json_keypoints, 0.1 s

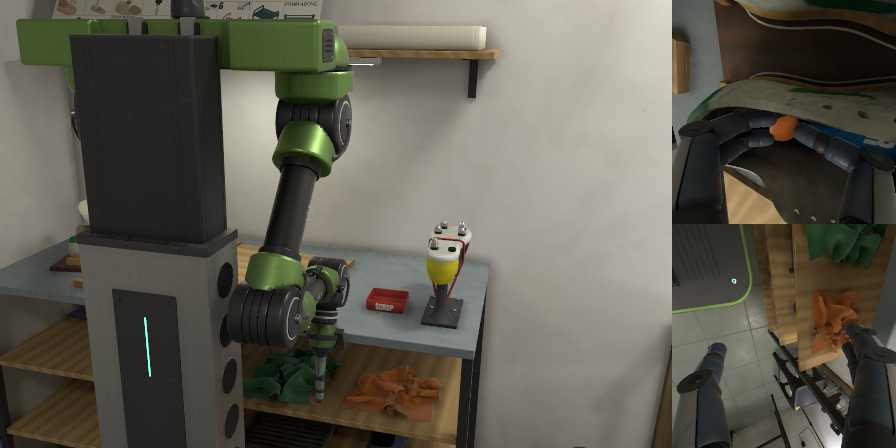R 181 -220 769, 37 0 -93, 93 0 37, 126, tips 0 -75 146, 12 74 147, -12 74 147. L 580 544 848, -30 -6 -95, 93 18 -31, 16, tips 0 18 128, 12 -15 129, -12 -16 130. Base. Camera -1051 -589 1498, 92 27 -29, 28 -96 1
{"right": {"points": [136.1, -219.8, 880.6, 113.2, -219.8, 742.0, 248.7, -220.0, 796.6], "thumb": [0.0, -74.9, 145.6], "index": [11.5, 73.7, 146.7], "middle": [-11.5, 73.7, 146.7]}, "left": {"points": [616.3, 551.1, 961.7, 597.0, 547.2, 841.9, 563.0, 540.7, 853.1], "thumb": [0.0, 17.9, 127.7], "index": [11.5, -14.9, 129.2], "middle": [-11.5, -16.3, 129.7]}, "base": [0.0, 0.0, 0.000]}

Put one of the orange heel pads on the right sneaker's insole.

{"right": {"points": [136.1, -219.8, 880.6, 113.3, -219.8, 741.9, 248.8, -219.9, 796.6], "thumb": [0.0, -74.8, 145.6], "index": [11.5, 73.6, 146.8], "middle": [-11.5, 73.6, 146.8]}, "left": {"points": [615.5, 550.4, 958.4, 589.2, 545.1, 841.0, 569.2, 541.2, 847.6], "thumb": [0.0, 13.9, 125.7], "index": [11.5, -11.9, 128.2], "middle": [-11.5, -13.3, 128.7]}, "base": [0.0, -0.1, 0.000]}
